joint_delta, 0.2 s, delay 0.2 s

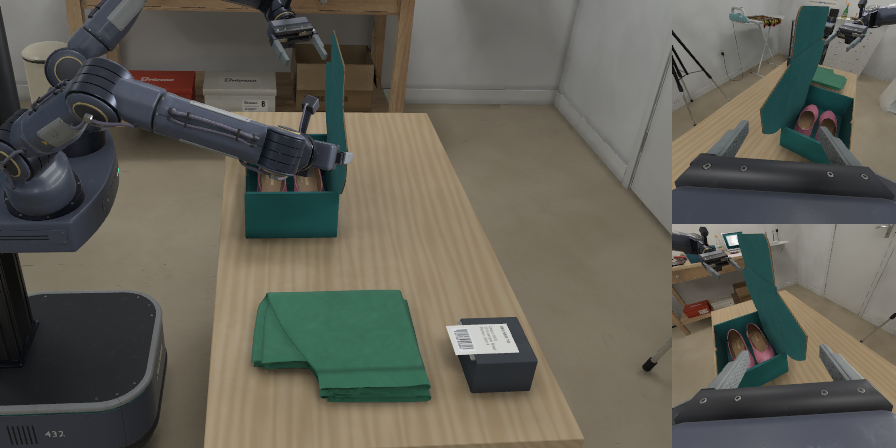R joints 29 44 15 55 37 74 83, 648 -283 284, 39 82 -42, 90 -43 0, 100. L joints 16 42 -8 58 53 78 76, 648 261 282, 37 -82 -44, -91 -41 0, 100. Torso joints 409. Base. Camera 521 -1537 926, 11 83 -54, 99 -10 5

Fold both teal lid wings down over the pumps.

R499504501493500504500500 L502503502494506500505500 B500500500
